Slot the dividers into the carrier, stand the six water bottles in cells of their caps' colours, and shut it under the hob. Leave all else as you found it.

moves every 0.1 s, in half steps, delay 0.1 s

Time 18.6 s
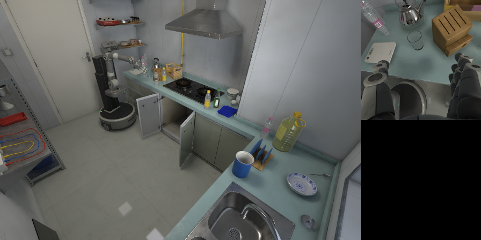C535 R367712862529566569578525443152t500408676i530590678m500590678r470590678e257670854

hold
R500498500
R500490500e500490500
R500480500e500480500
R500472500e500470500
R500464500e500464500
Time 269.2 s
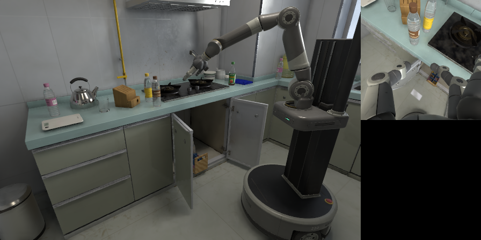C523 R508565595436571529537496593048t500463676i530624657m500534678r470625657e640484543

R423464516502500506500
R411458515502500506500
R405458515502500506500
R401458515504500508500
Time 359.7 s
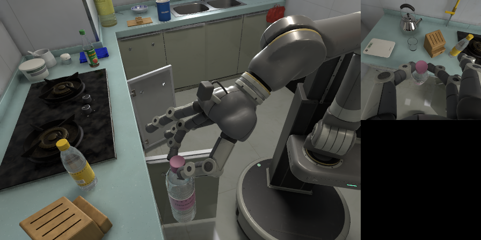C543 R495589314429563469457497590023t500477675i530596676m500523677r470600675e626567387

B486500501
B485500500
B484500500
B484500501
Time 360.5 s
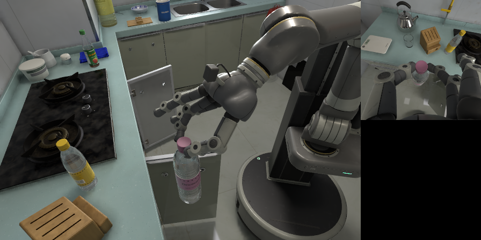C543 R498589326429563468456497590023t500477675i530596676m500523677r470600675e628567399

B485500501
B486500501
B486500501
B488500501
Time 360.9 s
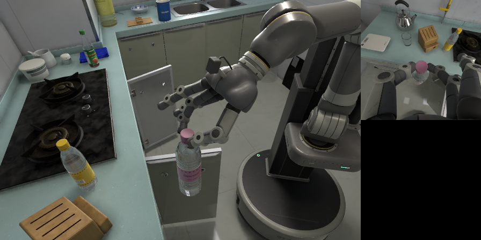C543 R500589333430563468456497590023t500477675i530596676m500523677r470600675e630567407

B489500501
B491500500
B492500500
B494500500
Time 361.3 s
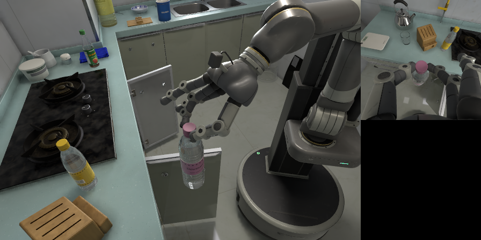C543 R501589337430563468456497590023t500477675i530596676m500523677r470600675e631567410

B496500500
hold
hold
B500500498
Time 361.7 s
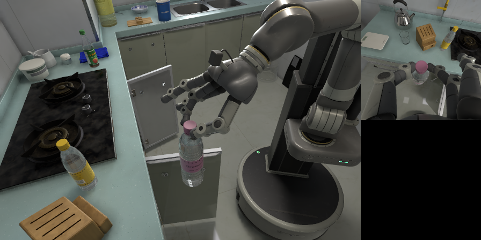C543 R501589338430563468456497590023t500477675i530596676m500523677r470600675e632567412

B499500495
B499500492
B500500490
B501500488
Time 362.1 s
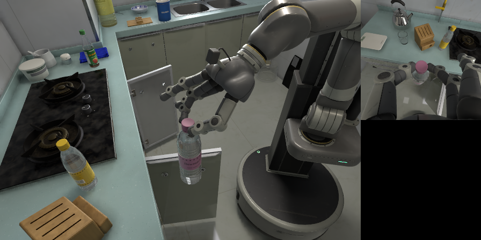C543 R500589341429563469458497590023t500477675i530596676m500523677r470600675e631567412

B500500487
B500500485
B500500484
B500500484
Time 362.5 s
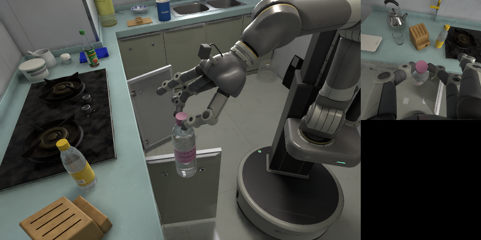C543 R496589348428563473462497592023t500477675i530596676m500523677r470600675e630567413

B500500484
B500500484
B500500485
B500500487
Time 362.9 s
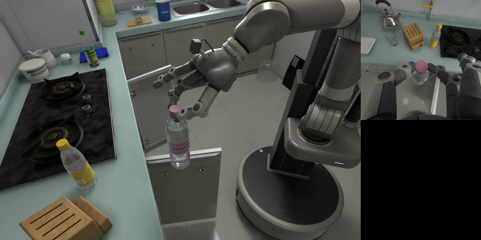C543 R492589355426563476467497594023t500477675i530596676m500523677r470600675e630567413

B500500489
B500500491
B500500493
B500500496
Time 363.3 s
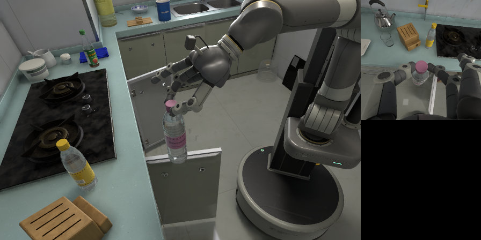C543 R490589359426563478469497595023t500477675i530596676m500523677r470600675e629567414

hold
B500500498
B500500496
B500500493
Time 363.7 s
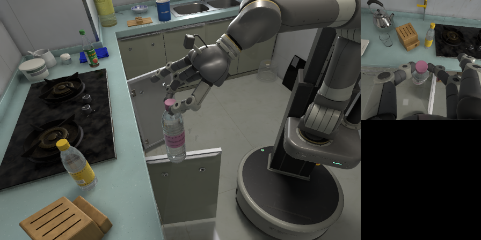C543 R489589361426563479470497595023t500477675i530596676m500523677r470600675e629567414

B500500491
B500500489
B500500487
B500500485
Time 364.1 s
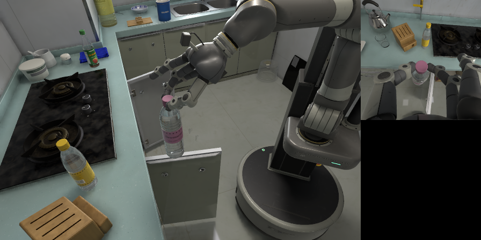C543 R487589365425563481473497596023t500477675i530596676m500523677r470600675e629567414

B500500485
B500500484
B500500484
B500500484
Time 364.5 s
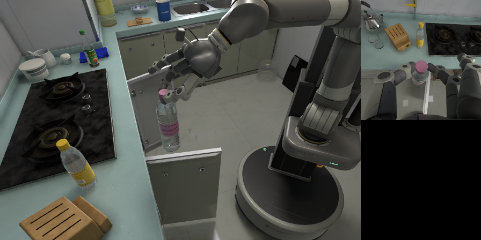C543 R484589374424563485478497598023t500477675i530596676m500523677r470600675e628567415

B500500485
B500500486
B500500488
B500500490
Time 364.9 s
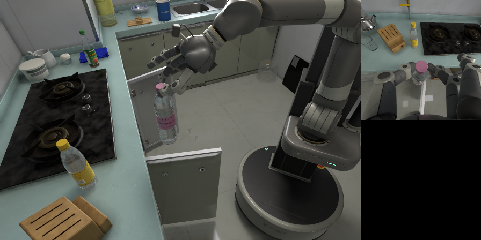C543 R481589381424563489482497598023t500477675i530596676m500523677r470600675e627567416

B500500493
B500500495
hold
B500500498
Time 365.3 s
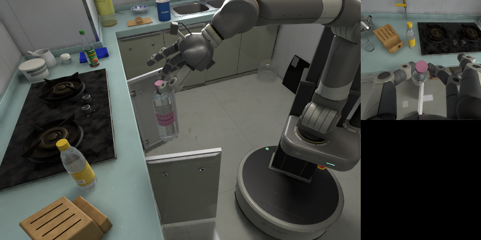C543 R481589383423563490484497599023t500477675i530596676m500523677r470600675e627567416

B500500497
B500500495
B500500492
B500500489
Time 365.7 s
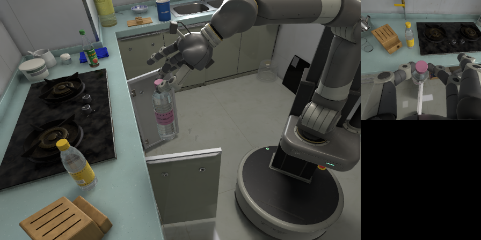C543 R480589386423563491486497599023t500477675i530596676m500523677r470600675e626567416

B500500487
B500500486
B500500485
B500500484
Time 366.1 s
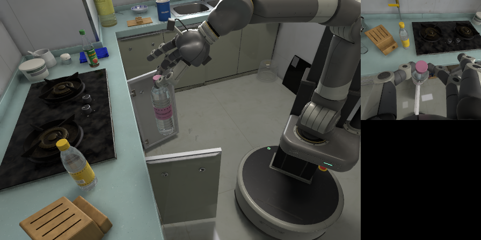C543 R478589392423563494489497599023t500477675i530596676m500523677r470600675e626567417

B500500484
B500500484
B500500485
B500500486
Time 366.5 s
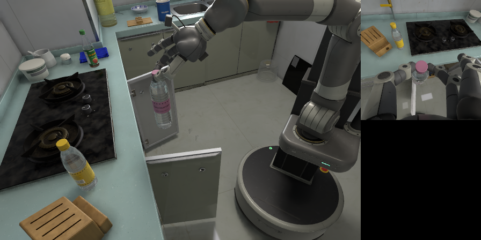C543 R477589400423563498494497600023t500477675i530596676m500523677r470600675e625567418

B500500487
B500500489
B500500492
B500500495
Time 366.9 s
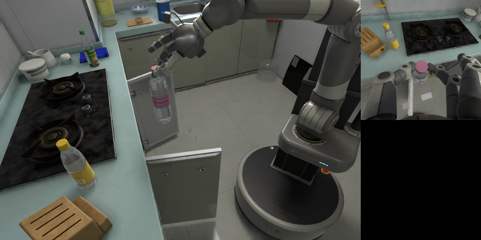C543 R475589407423563501498497600023t500477675i530596676m500523677r470600675e625567418

B500500497
hold
B500500497
B500500495
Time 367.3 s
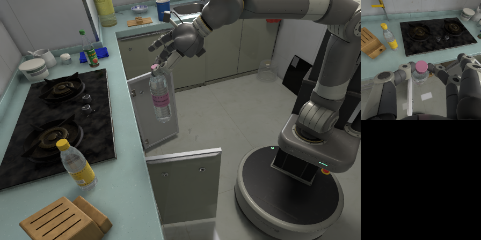C543 R475589408423563501499497600023t500477675i530596676m500523677r470600675e625567419

B500500492
B500500490
B500500488
B500500486
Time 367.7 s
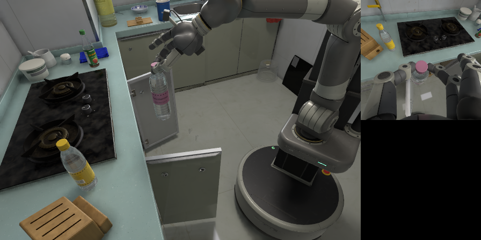C543 R475589413423563504502497600023t500477675i530596676m500523677r470600675e624567419

B500500485
B500500484
B500500484
B500500484
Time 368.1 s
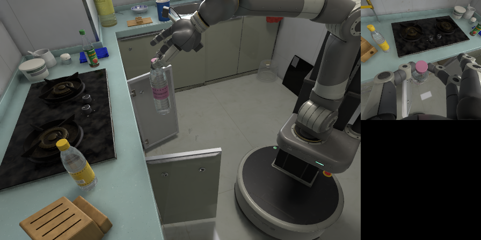C543 R474589420423563507506497600023t500477675i530596676m500523677r470600675e624567420

B500500484
B500500486
B500500488
R502498500 B500500489
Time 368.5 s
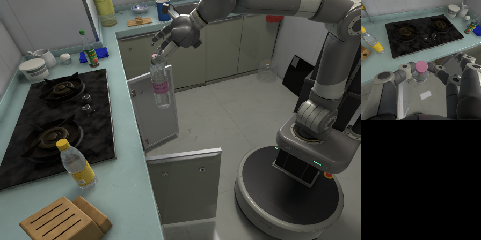C543 R474589428423563511511497599023t500477675i530596676m500523677r470600675e623567421

B500500491
B500500494
B500500497
B500500498
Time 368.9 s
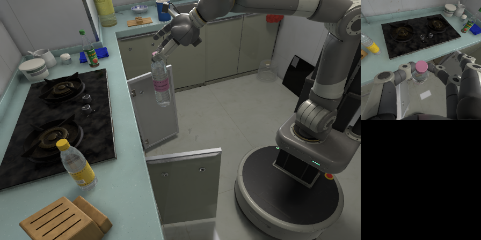C543 R474590432424563512513497599023t500477675i530596676m500523677r470600675e623567421

B500500497
B500500494
B500500490
B500500487
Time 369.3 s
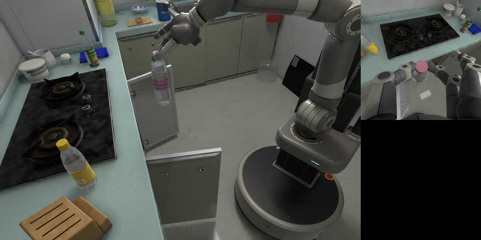C543 R474590435424563514515497599023t500477675i530596676m500523677r470600675e623567421

B500500486
B500500485
B500500485
B500500487
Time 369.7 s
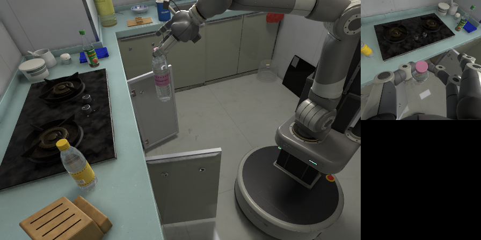C543 R474590442425563517519497598023t500477675i530596676m500523677r470600675e623567422

B500500489
B500500492
B500500496
hold
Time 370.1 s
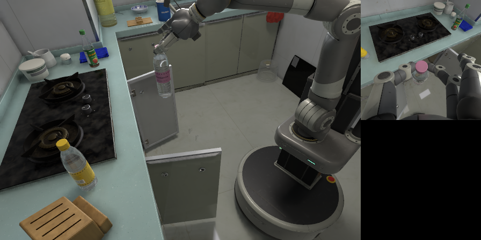C543 R475590447425563519522497597023t500477675i530596676m500523677r470600675e622567423

hold
hold
hold
hold
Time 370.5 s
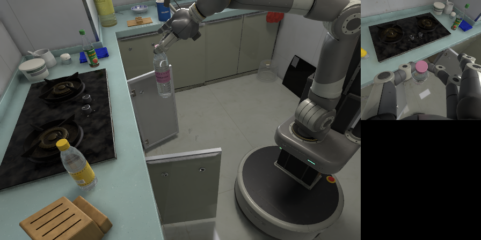C543 R475590447425563519522497597023t500477675i530596676m500523677r470600675e622567423

hold
R500504500
R496512499
R491520496500502500500
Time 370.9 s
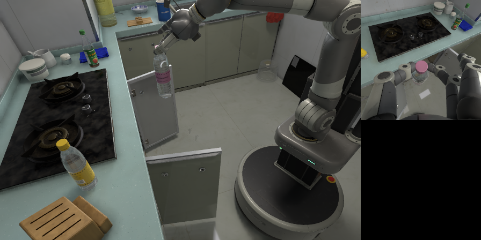C543 R474591447425563519522497597023t500477675i530596676m500523677r470600675e622567423

R488528495
R484544494500502500500
R478558495500504500500
R473574492500504498500
